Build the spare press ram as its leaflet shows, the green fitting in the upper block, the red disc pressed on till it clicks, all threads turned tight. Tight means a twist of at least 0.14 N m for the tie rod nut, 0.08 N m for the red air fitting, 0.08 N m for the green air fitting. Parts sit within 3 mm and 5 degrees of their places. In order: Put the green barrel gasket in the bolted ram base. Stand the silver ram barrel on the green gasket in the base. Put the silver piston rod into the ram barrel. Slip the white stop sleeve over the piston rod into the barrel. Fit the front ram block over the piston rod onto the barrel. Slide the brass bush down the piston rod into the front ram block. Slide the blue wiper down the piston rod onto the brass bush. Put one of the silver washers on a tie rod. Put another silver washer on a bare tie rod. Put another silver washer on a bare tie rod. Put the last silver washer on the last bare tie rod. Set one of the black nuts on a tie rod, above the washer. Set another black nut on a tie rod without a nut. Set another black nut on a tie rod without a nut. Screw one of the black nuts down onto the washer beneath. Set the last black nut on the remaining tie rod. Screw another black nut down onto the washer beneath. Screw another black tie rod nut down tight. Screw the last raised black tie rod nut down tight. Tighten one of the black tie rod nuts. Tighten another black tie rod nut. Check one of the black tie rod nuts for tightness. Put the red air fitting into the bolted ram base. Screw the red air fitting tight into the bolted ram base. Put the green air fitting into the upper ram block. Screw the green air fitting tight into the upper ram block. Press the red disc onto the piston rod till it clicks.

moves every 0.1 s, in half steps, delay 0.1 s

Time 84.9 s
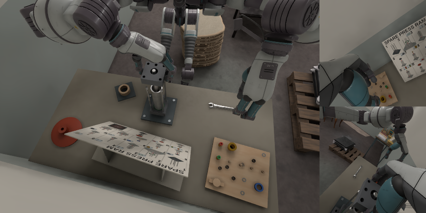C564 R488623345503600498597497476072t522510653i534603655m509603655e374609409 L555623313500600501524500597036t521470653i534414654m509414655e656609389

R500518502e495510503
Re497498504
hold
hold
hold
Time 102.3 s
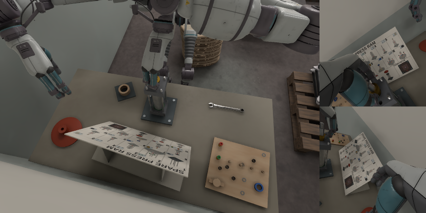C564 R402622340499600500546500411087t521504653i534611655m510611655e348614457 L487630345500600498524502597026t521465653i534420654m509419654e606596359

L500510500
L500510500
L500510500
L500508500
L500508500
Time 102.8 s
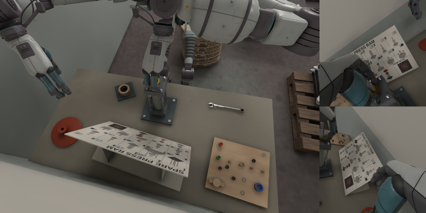C564 R402622340499600500546500411087t521504653i534611655m510611655e348614457 L487633345500600498524502597026t521465653i534420654m509419654e607598358

L500506500
L500504500
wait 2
Lt501486496i499506498m499508497
Lt500497499i500501499m500502499
Lt500501500i500499500m500499500
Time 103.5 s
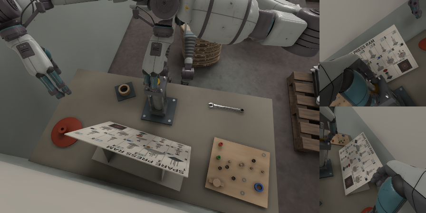C564 R402622340499600500546500411087t521504653i534611655m510611655e348614457 L487634345500600498524502597026t521465653i534419654m509418654e607599358

hold
Lt500501500i500499500m500499500
Lt500501500
Lt500504500i500497500m500497500
Lt500508500i500493500m500493499
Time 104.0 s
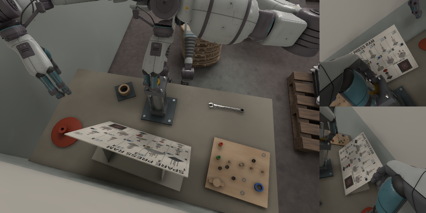C564 R402622340499600500546500411087t521504653i534611655m510611655e348614457 L487634345500600498524502597030t521467653i534417654m509416655e607599358

Lt500509500m500495499
Lt501508501i500497501m500497500
Lt501507501
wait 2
L502486502t500507501
L502464502i500499499
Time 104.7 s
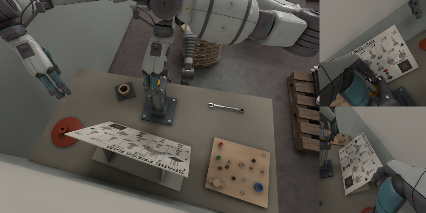C564 R402622340499600500546500411087t521504653i534611655m510611655e348614457 L487634345500600498524502597041t521472653i534411655m509410654e607599358

L500438502t500502500
L498424500t500497500e490458508
L498420500t500496500e494452511
L500422500t500497500
R500500500 L500438500t500498500
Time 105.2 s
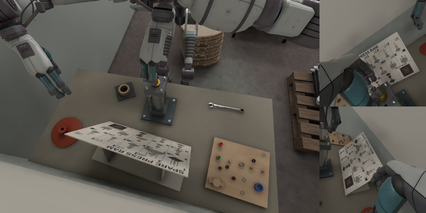C564 R402622340499600500546500411087t521504653i534611655m510611655e348613457 L487619345500600498524502597045t522475653i534411654m509410654e605591360

L500456498
L500478498
hold
L500500500
hold
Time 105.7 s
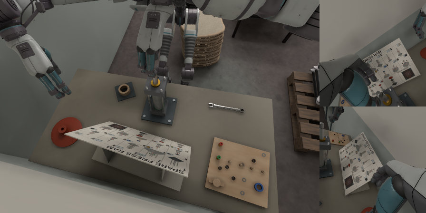C564 R402622340499600500546500411087t521504653i534611655m510611655e348613457 L487609345500600498524502597043t522474653i534410654m509410654e604586361

Li500500501
Lt500504501i499494502m499505498
Lt499516502i495481503m498521484
Lt500528501i495470501m498534460
Lt500532498i491470497m500527450
Lt500524496i492480495m501512460
Lt500513497i494491497m501503483
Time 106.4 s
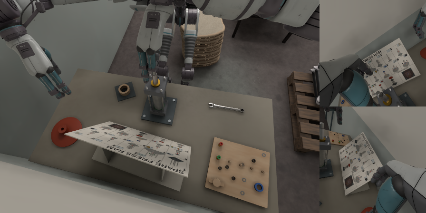C564 R402622340499600500546500411087t521504653i534611655m510611655e348613457 L487609345500600498524502597074t521505654i526376655m508445606e604586361

Lm501501493
Lm500500496
L502502498t500494501i499501500
L514510488500502500500t500490501i499505501
L529522475500504502500t500489501i500508502
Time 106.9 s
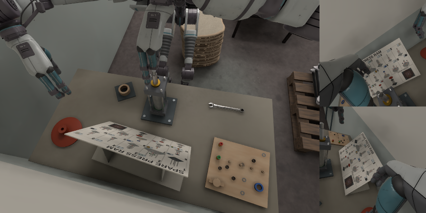C564 R402622340500600500546500411087t521504653i534611655m510611655e348613457 L487609345500600498524502597081t522510653i521372653m508446593e604586361

L546534458502506502500t500490500i500509501
L559544446502508502500t500490500i500510501e569548514
L566552437502508502500t500489500i500510500e578554520
L571554436503508505500t500490499i500510500e581560525
L571554436503508505500t500490494i500510499e574556528
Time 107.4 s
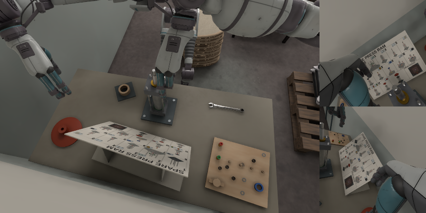C564 R402622340499600500546500411087t521504653i534611655m510611655e348613457 L500620332498600499530501595055t522493653i521388655m508446593e618596364

L573554434501510504500t501489487i500510494
L573556434501510504500t502490483i501510488
L573556434501508504500t502494487i503509484
L571554434502508502500t501496493i503509487e553544532
L571556434502510502500t500495497i501504493e551540534
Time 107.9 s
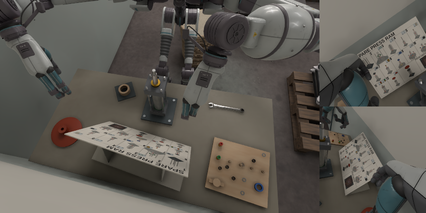C564 R402622340500600500546500411087t521504653i534611655m510611655e348613457 L519634315495600502538500593031t524477635i524406639m508446593e636611371

L571554436501510504500i501504498e545536533
L573556436501508504500t500499499i500501499e537534529
L573554434501508504500t501496499i501505498m500500497e532532526
L571556434501508504500t500502500i500501500m500499500e526528523
L571556434501508504500t500499500i500501500m500500501
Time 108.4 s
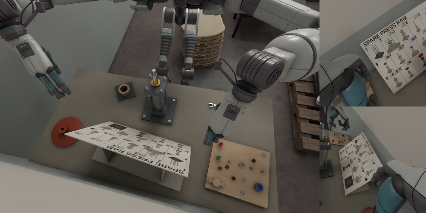C564 R402622340499600500546500411087t521504653i534611655m510611655e348613457 L537648298492600504546500589022t524472633i525412634m508446591e647620379

L571556434502510502500t500501501i500499501
L573556434502510502500
L571554434501508504500
L571554436501508504500
L571554436500508502500e496522497
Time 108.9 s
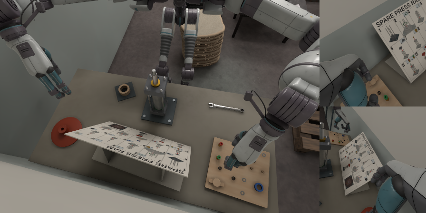C564 R402622340499600500546500411087t521504653i534611655m510611655e348613457 L555663280489599507553499585024t524473634i525412635m508446593e650628382

L571556434500508502500e491518492
L571556434502508502500e486522489
L571556434502508502500e479522482
L571554436502508502500
L566552439500508502500
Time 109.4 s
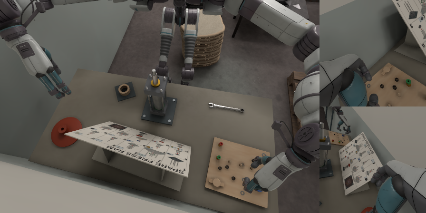C564 R402622340499600500546500411087t521504653i534611655m510611655e348613457 L574677263488599510560499580024t524473634i525412635m508446593e647634379

L559546444500508502500
L544536457500506502500
L530524471500504500500
L517512487
hold
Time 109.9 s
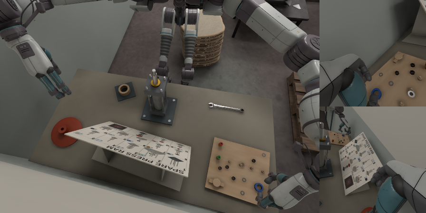C564 R402622340499600500546500411087t521504653i534611655m510611655e348614457 L586687252486598512565500576024t524473634i525412635m508446593e638639373

hold
hold
L500512500
L500522500
L500528502
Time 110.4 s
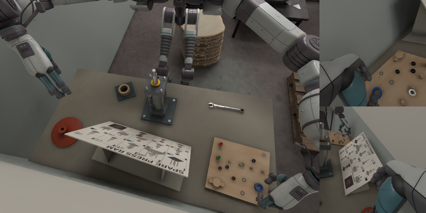C564 R402622340499600500546500411087t521504653i534611655m510611655e348614457 L586688252487598511565500576024t524473634i525412635m508446593e638640372

L502524502
L502524502e502504502
L500520500
L498512500
hold
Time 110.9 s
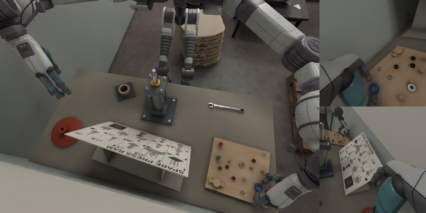C564 R402622340499600500546500411087t521504653i534611655m510611655e348613457 L586694252487598511565500576024t524473634i525412635m508446593e638642373

L500500500
Lt500498500i500502500
Lt500495499i500505500
hold
Lt500496500i501505500
Li501505500
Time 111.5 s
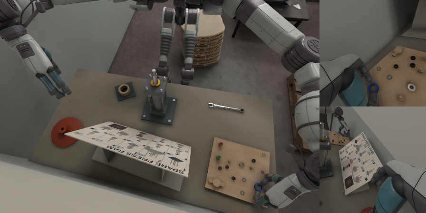C564 R402622340499600500546500411087t521504653i534611655m510611655e348613457 L586695252487598511564500576017t524468633i525416635m508446593e638642373

Li501505500
Lt499498500i500505500
Lt500497500i500505500
Lt500501500i500501500
Lt500499499i500502499m500500498
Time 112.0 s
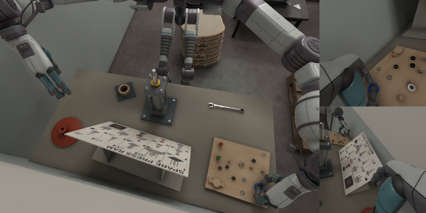C564 R402622340499600500546500411087t521504653i534611655m510611655e348613457 L586694252487598511564500576012t524466634i526422636m508446593e638642373

Lt501497498i501502498m501501496
hold
Lt500496499i500504499m500500496
Lm500500496
Lm500500496
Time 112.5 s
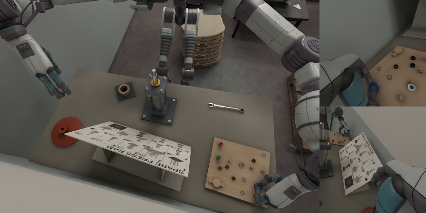C564 R402622340499600500546500411087t521504653i534611655m510611655e348613457 L586694252487598511564500576011t524465634i526422635m509446588e638642373

L500500500m500500496
L500488500
L498476502i501504498m500499497
L493466507
L485464514
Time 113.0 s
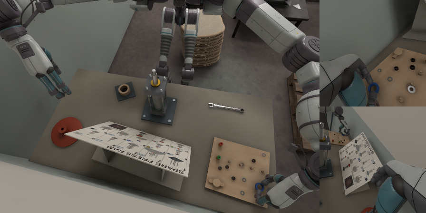C564 R402622340499600500546500411087t521504653i534611655m510611655e348613457 L586691252487598511564500576011t524466634i526422636m509446582e638641373

L468458529t500498499i500503499m500499500
L449454544m500500501
L437448558500502500500m500500502e533474522
L432442563m500500502
L429438566
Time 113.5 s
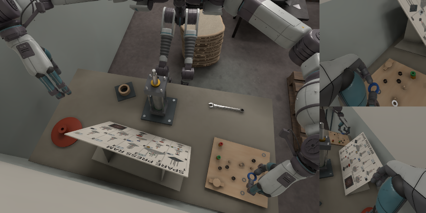C564 R402622340500600500546500411087t521504653i534611655m510611655e348613457 L574680263487599511565500576012t524466634i526422636m509445583e644637377

L427440566502502502500
L427440566t501497498i501504498m500500499
L427438564t501496498i501505498e509474506
L427438566502502500500m500500498e507472505
L429438566e502472500
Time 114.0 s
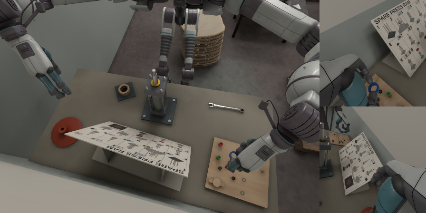C564 R402622340500600500546500411087t521504653i534611655m510611655e348614457 L556664280487599511565500576012t524465634i526422636m509445583e649631381

L429440566m500500498
L427440564502502502500
L427440564
L427440564502502500500
L427440566e482470485
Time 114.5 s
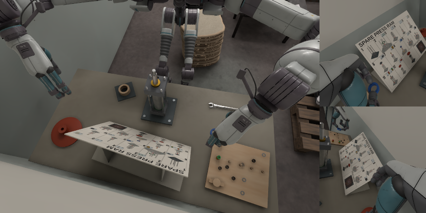C564 R402622340500600500546500411087t521504653i534611655m510611655e348614457 L537648297487598511566500575012t524465634i526422636m509445581e648625380

L427440566502504500500e477464482
L429440566
L429438566
L427440566
L427440564500502500500e462460475
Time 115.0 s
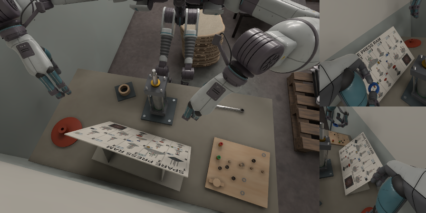C564 R402622340499600500546500411087t521504653i534611655m510611655e348613457 L519632315487598512567500574012t524465634i526422636m509445581e642617375

L427440564e458458474
L427438566e454458473
L427438566e452456475
L429444566502502502500e449456477
L429462564e449466477
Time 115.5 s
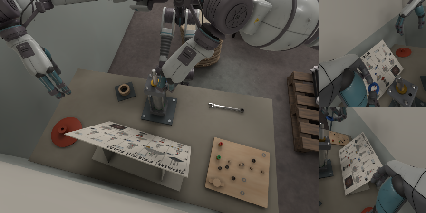C564 R402622340499600500546500411087t521504653i534611655m510611655e348614457 L500616332487598512568500573012t524465634i526422636m509445581e631606368

L434484559e453474479
L451506544500502500500e468484486
L471518527e481500491
L488512512e493506495
L497508504t500497499i501504499m500500501e498506498
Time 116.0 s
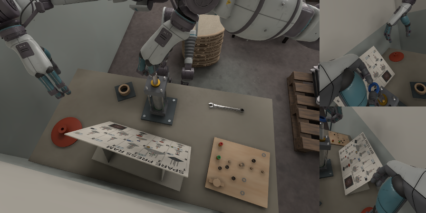C564 R402622340500600500546500411087t521504653i534611655m510611655e348613457 L487615344488598512569500572012t524465634i526422636m509445581e621600364

Lt500498499m500500502
Lm500500503
hold
L500504498500500502500m500500502
L500510498
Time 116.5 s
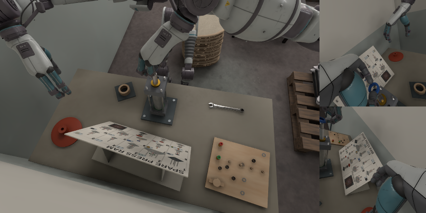C564 R402622340500600500546500411087t521504653i534611655m510611655e348613457 L487615344487598512569500572011t524465634i527422636m509445584e621601364

L502512498500500502500
L502512500
L500510500
L498510500
L500512500
